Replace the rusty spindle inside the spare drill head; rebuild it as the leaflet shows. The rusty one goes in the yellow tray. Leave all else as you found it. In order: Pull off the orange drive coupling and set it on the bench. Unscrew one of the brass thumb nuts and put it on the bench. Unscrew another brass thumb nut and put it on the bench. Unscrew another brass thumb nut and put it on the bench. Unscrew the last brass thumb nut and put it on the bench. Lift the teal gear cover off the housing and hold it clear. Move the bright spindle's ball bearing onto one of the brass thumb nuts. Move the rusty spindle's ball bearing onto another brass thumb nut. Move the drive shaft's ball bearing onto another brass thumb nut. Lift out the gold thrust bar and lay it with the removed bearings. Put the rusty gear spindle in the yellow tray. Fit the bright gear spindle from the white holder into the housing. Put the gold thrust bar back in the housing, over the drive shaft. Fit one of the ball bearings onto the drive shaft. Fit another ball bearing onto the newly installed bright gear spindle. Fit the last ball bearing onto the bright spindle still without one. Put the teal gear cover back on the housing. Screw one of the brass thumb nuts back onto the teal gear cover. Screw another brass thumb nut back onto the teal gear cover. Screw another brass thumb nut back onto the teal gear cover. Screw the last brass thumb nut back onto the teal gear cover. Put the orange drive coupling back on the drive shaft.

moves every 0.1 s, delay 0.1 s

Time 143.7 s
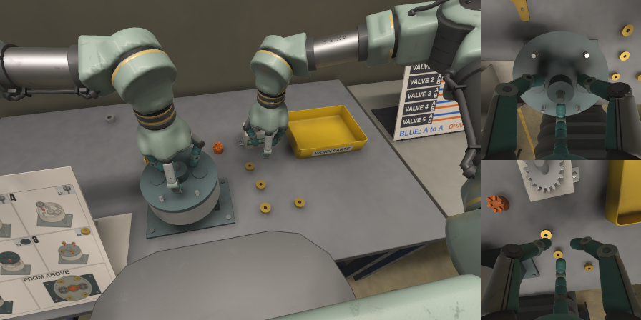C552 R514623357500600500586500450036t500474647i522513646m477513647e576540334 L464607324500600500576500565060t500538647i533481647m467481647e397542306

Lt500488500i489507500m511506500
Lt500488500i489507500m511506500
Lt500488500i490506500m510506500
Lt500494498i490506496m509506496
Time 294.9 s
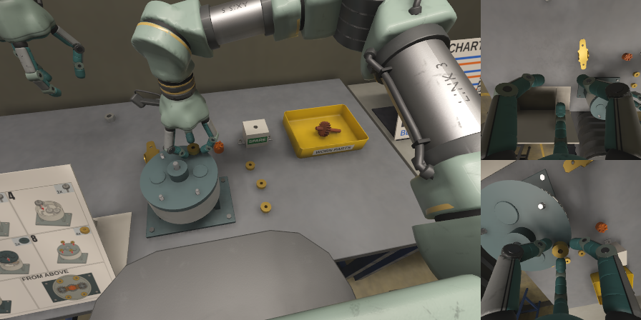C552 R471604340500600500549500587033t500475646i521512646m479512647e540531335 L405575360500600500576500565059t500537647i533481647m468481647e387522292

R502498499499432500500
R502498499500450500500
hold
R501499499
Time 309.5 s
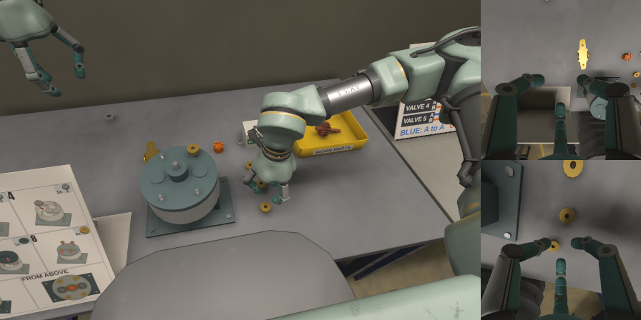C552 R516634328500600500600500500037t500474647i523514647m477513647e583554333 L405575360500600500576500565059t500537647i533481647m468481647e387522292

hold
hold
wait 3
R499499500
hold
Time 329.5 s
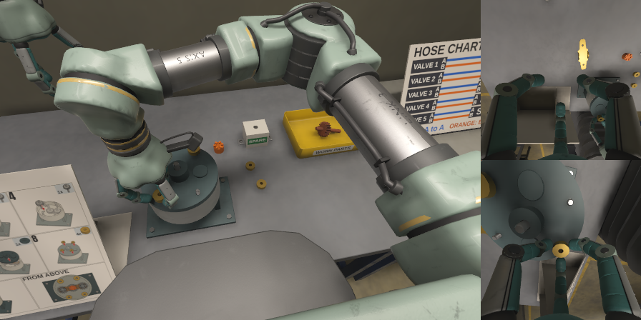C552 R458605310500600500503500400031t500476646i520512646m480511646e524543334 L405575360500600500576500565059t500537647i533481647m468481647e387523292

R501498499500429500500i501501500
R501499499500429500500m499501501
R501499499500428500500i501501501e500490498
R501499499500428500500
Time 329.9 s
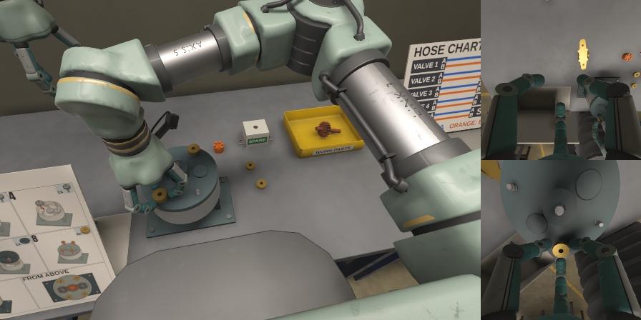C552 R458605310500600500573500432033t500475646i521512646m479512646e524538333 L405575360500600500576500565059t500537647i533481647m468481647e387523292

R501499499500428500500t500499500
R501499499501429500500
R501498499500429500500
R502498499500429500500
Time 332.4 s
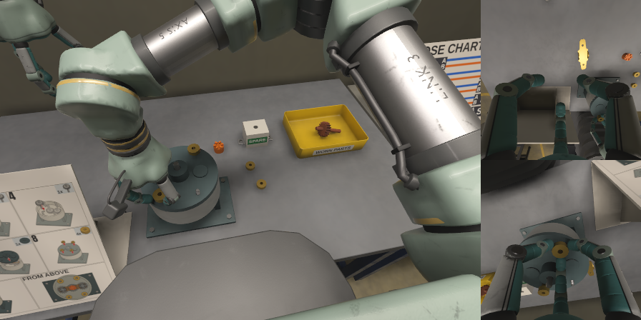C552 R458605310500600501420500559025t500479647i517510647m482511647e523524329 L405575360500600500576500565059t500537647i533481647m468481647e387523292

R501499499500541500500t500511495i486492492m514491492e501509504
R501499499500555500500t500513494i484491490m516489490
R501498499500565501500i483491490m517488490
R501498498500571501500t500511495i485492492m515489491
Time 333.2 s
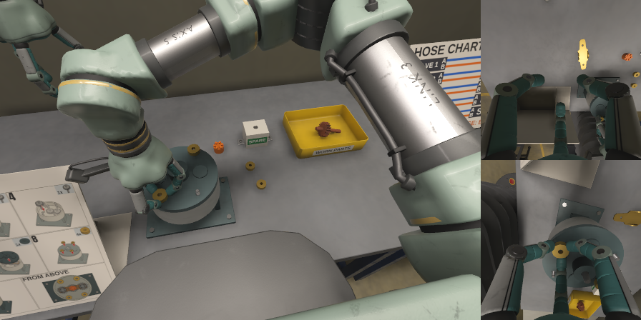C552 R458605310500600500533500595021t500481645i515509646m484510646e523529331 L405575360500600500576500565059t500537647i533481647m468481647e387523291

R501498498500575500500
R501498498500575500500t500516492i478488486
R501498498500575501500e502517505
R501498498500576501500
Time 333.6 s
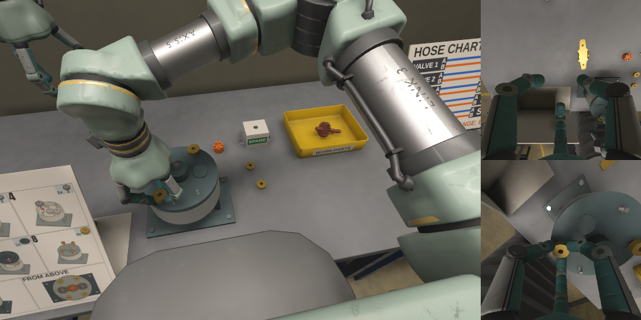C552 R459605310500600500592500540021t500481645i515509646m485510646e523533332 L405575360500600500576500565059t500537647i533481647m468481647e387523291

R501498499500576501500
R500498499500576500500
R500498499500575500500
R500498499500575500500
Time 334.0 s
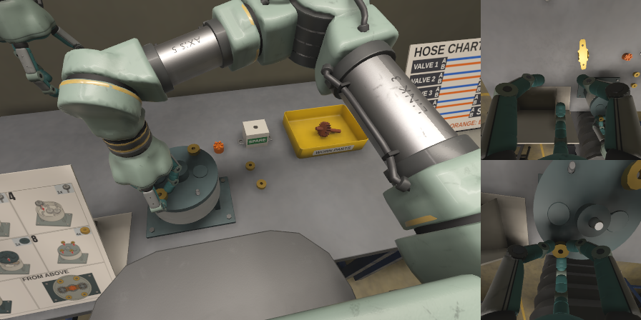C552 R459605310500600500591500458021t500481645i515509646m484510646e524538333 L405575360500600500576500565059t500537647i533481647m468481647e387523292

R500498499500575501500
R501498499500576501500
R501498499500576500500
R501498499500575500500e498520502
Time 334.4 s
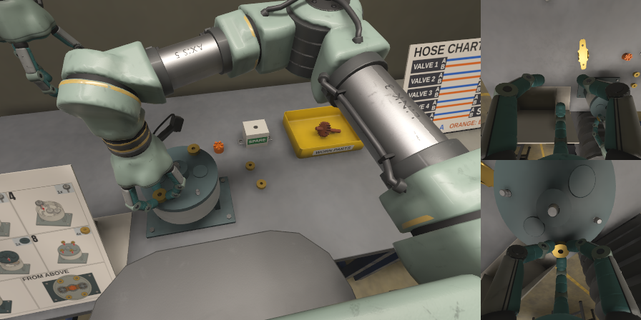C552 R458605310500600500530500405021t500481646i515509646m484510646e524543334 L405575360500600500576500565059t500537647i533481647m468481647e387523292

R501498499500575500500
R501498499500575500500
R501498499500576500500
R501498499500576500500
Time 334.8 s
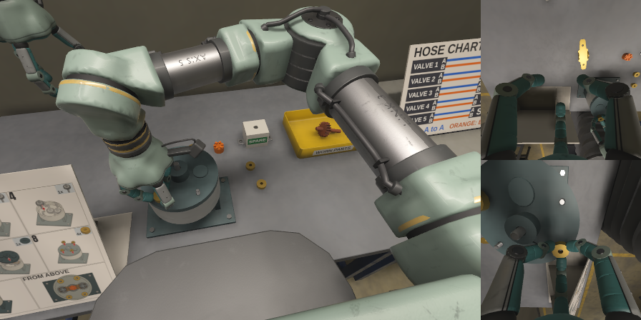C552 R458605310500600500450500413021t500481646i515509646m484510646e524549335 L405575360500600500576500565059t500537647i533481647m468481647e387523292

R501498499500572500500
R501498499500552500500
R501498499500530500500
Rt500514493i481490489m517487489
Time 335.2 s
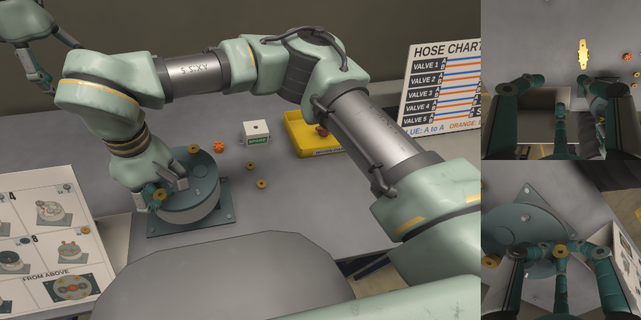C552 R458605310500600500405500468021t500481646i515509646m484510646e523554335 L405575360500600500576500565059t500537647i533481647m468481647e387523292

Rt500511495i485492492m513489492
hold
Rm514490492
R502498499501498501500t500506497i492496496m508495496
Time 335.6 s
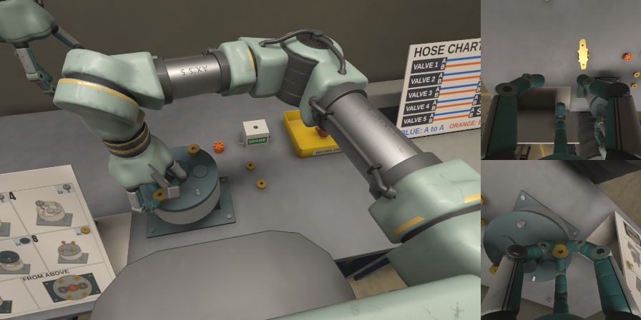C552 R458605310500600500404500473021t500481646i515509646m484509646e523554335 L405575360500600500576500565059t500537647i533481647m468481647e387523292

R502498499501496501500t500501500i499500500m501500500
R502498499500488500500t500499500i501501500m499501500
R501498499500478500500t500497500i502501500m498501500
R501499499500463500500i503501499m498501499e501492500
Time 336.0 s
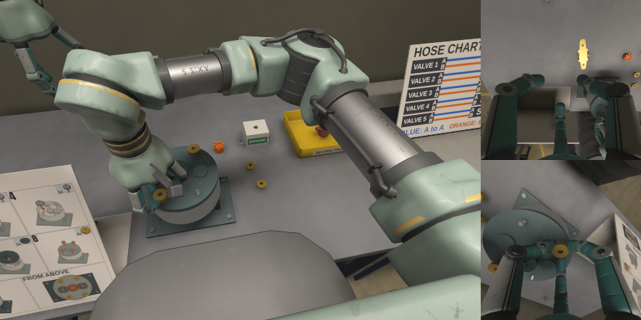C552 R458605310500600500407500463026t500479646i517511646m482511646e523553335 L405575360500600500576500565059t500537647i533481647m468481647e387523292

R501499499500448500500t500498500
R502499499500437500500
R502498499500432500500
R501498499500430500500t500499500i502501501m498501501
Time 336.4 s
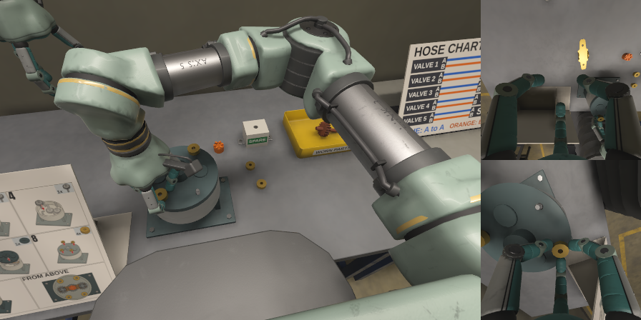C552 R458605310500600500446500416029t500477646i519511645m480512646e524548335 L405575360500600500576500565059t500537647i533481647m468481647e387523292

R501498499500429500500i502501501
R501498499500428500500t500499501i502501501
R501499499501428500500e500485498
R501499499501428500500t500499500
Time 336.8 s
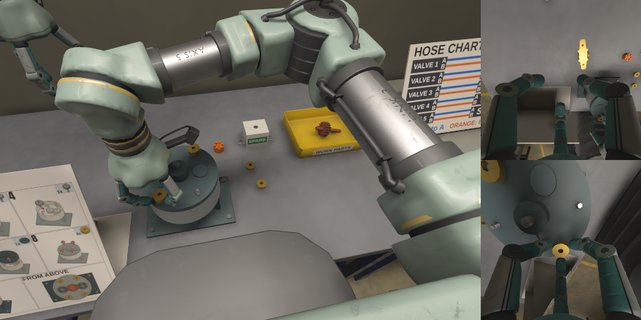C552 R458605310500600500521500402033t500475647i521512646m479512647e524542334 L405575360500600500576500565059t500537647i533481647m468481647e387523292

R501499499501428500500i501500500m499500500
R502498499500429500500
R502498499500429499500
R501498499500429499500
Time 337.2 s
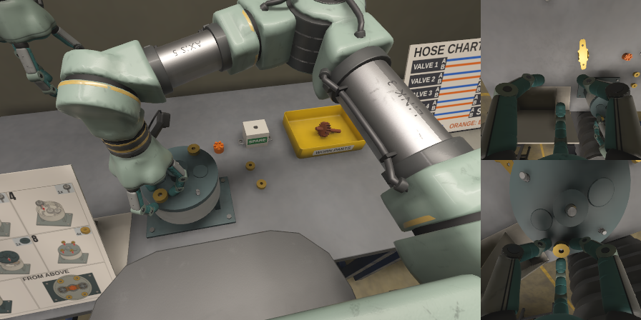C552 R458605310500600500585500447034t500475646i522512646m478512647e524537333 L405575360500600500576500565059t500537647i533481647m468481647e387523292

R501499499500428500500
R501499499500428500500
R502499499500428500500
R502498499500428500500e500492498
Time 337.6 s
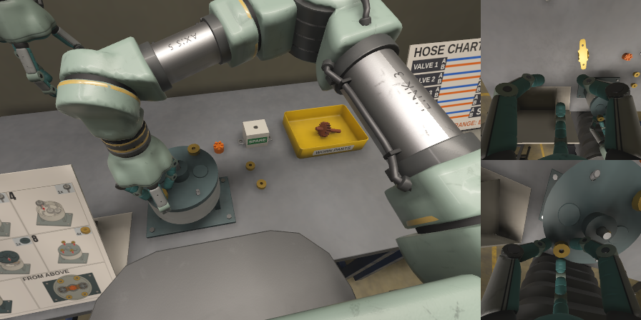C552 R458605310500600501597500523034t500475646i522512646m478512647e524532332 L405575360500600500576500565059t500537647i533481647m468481647e387523292

R501498499500428500500
R501498499500428500500
R501499499500429500500
R501499499500429500500
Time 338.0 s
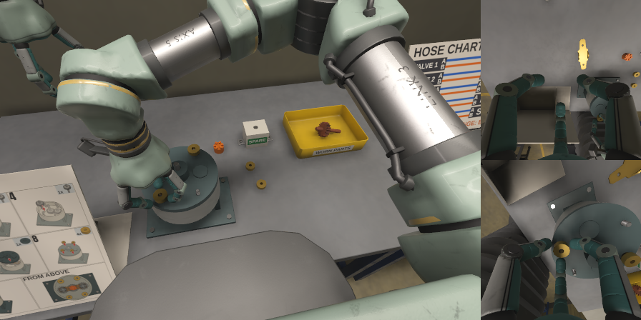C552 R458605310500600500552500585034t500475646i522512646m478512647e523530331 L405575360500600500576500565059t500537647i533481647m468481647e387523292

R501498499500429500500
R501498499500428500500
R502499500500428500500
R502499500500428500500
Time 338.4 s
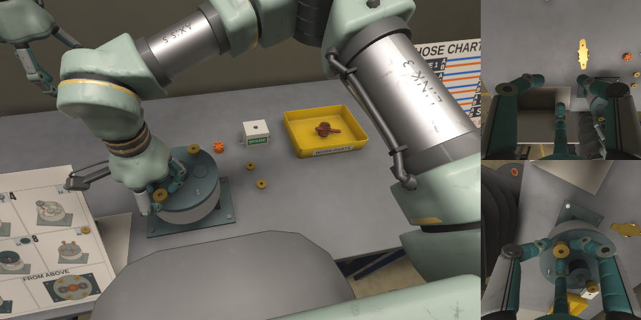C552 R458605310500600500476500597034t500475646i522512646m478512647e523527330 L405575360500600500576500565059t500537647i533481647m468481647e387523292

R501499499501428500500
R501498499501440500500
R501499499500461500500
hold
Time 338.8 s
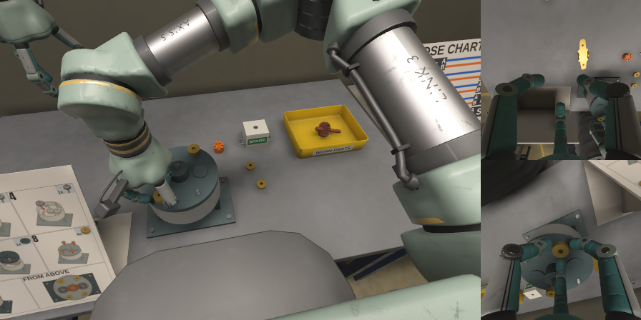C552 R458605310500600501420499560034t500475646i522512646m478512647e523524329 L405575360500600500576500565059t500537647i533481647m468481647e387523292

R501499499
hold
hold
R501498499501501500500t500503500i497498500m504498500
R501498499501503500500t500504500i496498500
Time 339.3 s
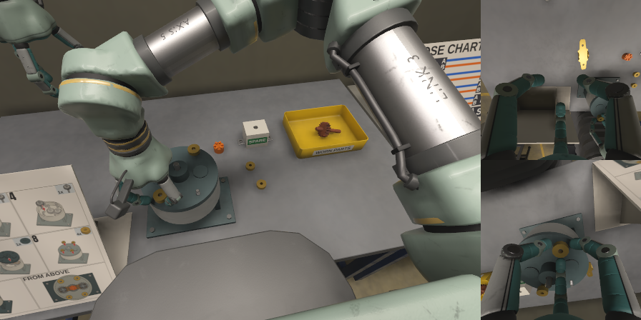C552 R458605310500600500417500555034t500475646i522512646m478512647e523525329 L405575360500600500576500565059t500537647i533481647m468481647e387523292

R501499499500508500500t500504500m504498500
R502499499500514500500t500504500i496498500m504498500
R502499499500527500500t500501500i499500500m501499500
R501499499500540500500t500505498i493496497m508495496e501508503
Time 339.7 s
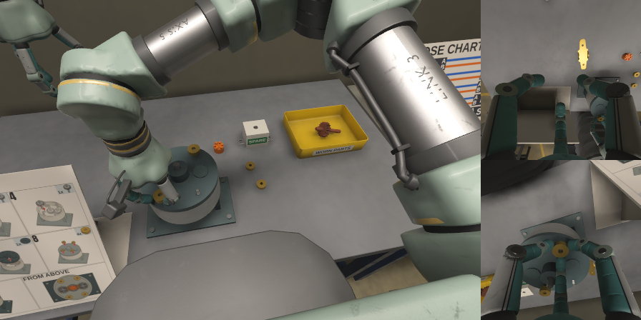C552 R458605310500600500423500563025t500479647i517510646m482511647e523525329 L405575360500600500576500565059t500537647i533481647m468481647e387523292

R501499499500555500500t500509496i488493494m512492493
R501499499500565501500t500512494i484491491m516490491
R501499499500572501500i484493492
R502498499500574501500t500512494i483494491m516490490
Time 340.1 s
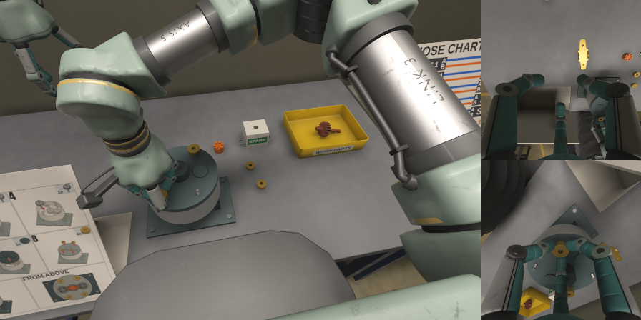C552 R458605310500600500471500596021t500481645i516507645m484510646e523527330 L405575360500600500576500565059t500537647i533481647m468481647e387523292

R502498499500575500500t500513494i481493490m518488489
R502498499500575500500t500515493i479491488m520487487
R501498498500576500500t500515492i478491486m521486486
R501498498500576501500e502514505
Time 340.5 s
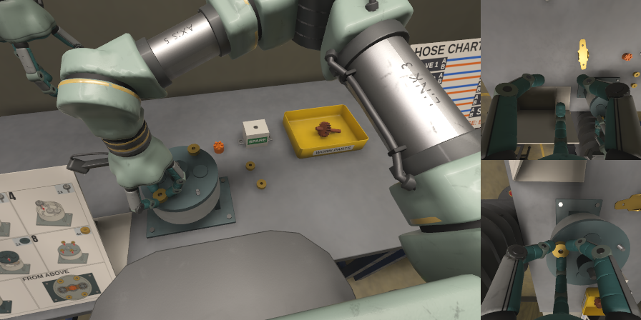C552 R458605310500600500551500586020t500482645i516508645m484510646e523529331 L405575360500600500576500565059t500537647i533481647m468481647e387523292

R502498498500576501500i478491487
R502498498500575501500
R501498498500575500500
R501498498500575500500
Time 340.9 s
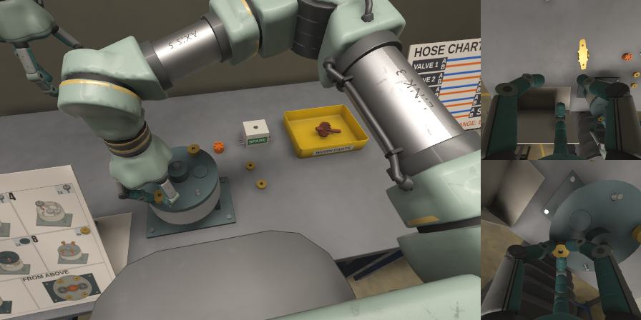C552 R458605310500600500598500520020t500482645i516507645m484510646e524534332 L405575360500600500576500565059t500537647i533481647m468481647e387523291

R501498498500575500500i477492487
R501498498500576501500
R501498498500576501500e501519504
R501498498500576501500
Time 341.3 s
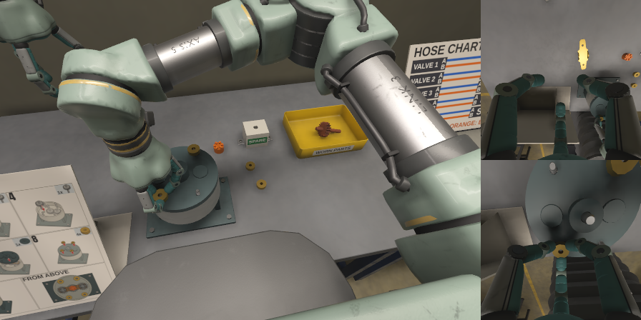C552 R459605310500600500581500441020t500482645i516507645m484510645e524538333 L405575360500600500576500565059t500537647i533481647m468481647e387523291

R500498498500575500500
R500498498500575500500i477494487m520485486
R500498498500575500500
R500498498500573501500i475496487m518482487
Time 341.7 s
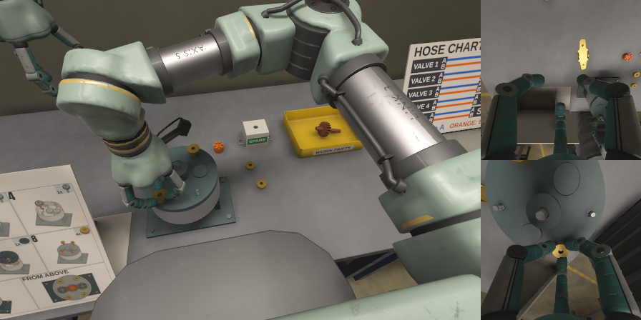C552 R459605310500600500511500401020t500482645i517505645m486512645e524543334 L405575360500600500576500565059t500537647i533481647m468481647e387523292

R501499499500486500500i473499487m517480487
Ri472501487m515478487
hold
hold
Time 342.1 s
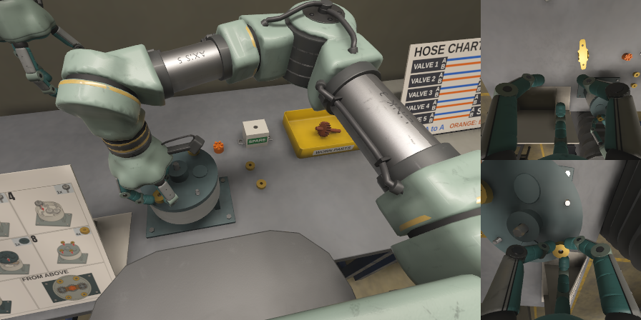C552 R459605310500600500497500400020t500482645i516505645m485512646e524543334 L405575360500600500576500565059t500537647i533481647m468481647e387523292

hold
Rt500510496i486496493m514488492
Rt500502499i497499498m504497498
Rt500499500i502500500m500501500
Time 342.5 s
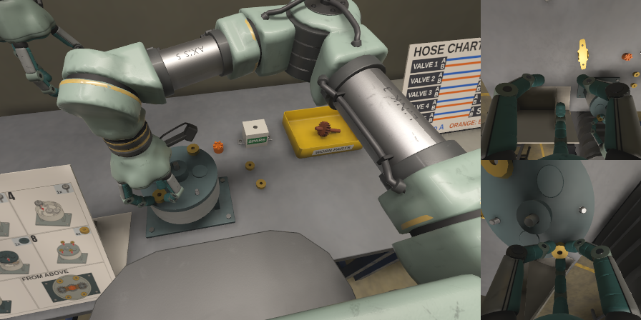C552 R459605310500600500513500401021t500482645i515507645m482510646e524542334 L405575360500600500576500565059t500537647i533481647m468481647e387523292

Rt500498500i502501500m499501500
R500499499t500497500i502501500m498501500
Rt500497500i502502500m497502500
hold
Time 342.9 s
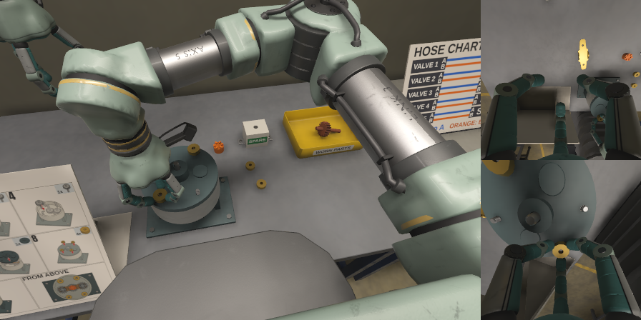C552 R459605310500600500513500401027t500479645i519508646m481511646e524542334 L405575360500600500576500565059t500537647i533481647m468481647e387523292

hold
Ri501501500
R501497499t500498500i502502500m499500500
R501493499t500497501i503503501m498500500
R501483499
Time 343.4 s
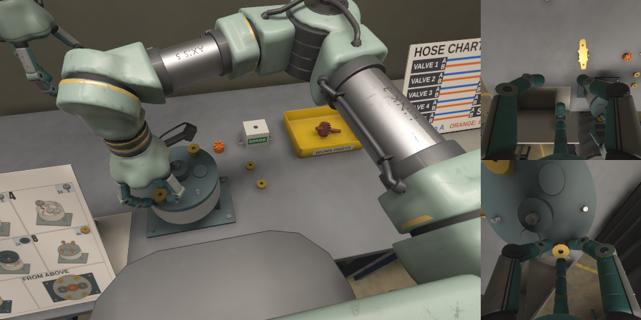C552 R459605310500600500513500401032t500476645i521511646m479513646e524542334 L405575360500600500576500565059t500537647i533481647m468481647e387523292

R506472501t500498501
R519465510i501501500m499501500
R535465520500498500500
R552475531500492500500
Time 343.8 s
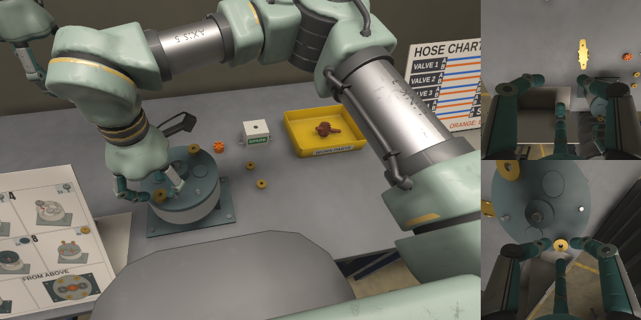C552 R461597312500600500513500401037t500474646i523513646m477513646e530535334 L405575360500600500576500565059t500537647i533481647m468481647e388523292

R562486537500484500500
R568495541500476500500e574496505
R569500542500469500500e575500501
R568507541500466500500
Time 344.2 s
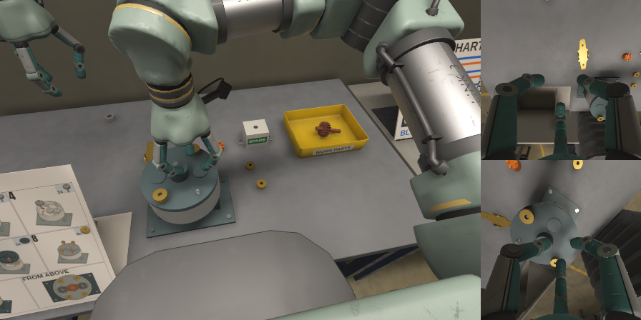C552 R480592324500600500530500405037t500474646i523513646m477514646e552532336 L405575360500600500576500565059t500537647i533481647m468481647e387523292

R565517539500464500500
R559531535500464500500
R551546530501463499500
R540560523501463499500
